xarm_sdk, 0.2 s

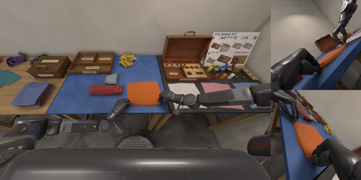R 393 -189 28, 18 18 -97, 68 68 25, 0, tips 17 38 124, 23 51 126, 3 47 125, -13 47 121, -28 49 109. L 367 42 26, 62 -50 -61, -50 35 -79, 0, tips 14 -40 125, 20 -48 125, 5 -49 127, -13 -47 121, -27 -49 110. Base. Head 0 54. Camera 66 -1 626, 58 0 -82, 0 -100 0
right.set_servo_cartesian([392.7, -189.0, 28.1, 165.3, 0.2, 134.9])
right.set_gripper_position(0)
right.move_thumb(16.7, 38.1, 124.2)
right.move_index(22.5, 50.5, 125.5)
right.move_middle(2.9, 46.6, 125.0)
right.move_ring(-12.8, 47.2, 121.2)
right.move_little(-27.6, 49.3, 109.2)
left.set_servo_cartesian([367.0, 41.7, 26.4, -127.7, -1.9, -127.4])
left.set_gripper_position(0)
left.move_thumb(13.7, -40.4, 125.1)
left.move_index(19.9, -48.3, 124.9)
left.move_middle(4.5, -49.3, 126.7)
left.move_ring(-12.7, -47.1, 121.4)
left.move_little(-27.2, -48.5, 109.6)
base.move(0.0, 0.0, 0.0)
head.move(0.0, 54.5)

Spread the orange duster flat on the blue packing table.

right.set_servo_cartesian([393.1, -189.3, 22.3, 165.4, 0.2, 135.0])
right.move_thumb(17.6, 58.4, 115.9)
right.move_index(20.0, 38.4, 120.2)
right.move_middle(4.2, 41.3, 122.1)
right.move_ring(-12.8, 47.9, 121.1)
right.move_little(-27.5, 49.2, 109.2)
left.set_servo_cartesian([367.1, 42.2, 21.7, -127.8, -1.8, -127.4])
left.move_thumb(16.9, -63.6, 115.7)
left.move_index(19.4, -35.5, 119.4)
left.move_middle(4.4, -40.4, 122.3)
left.move_little(-27.1, -48.5, 109.6)
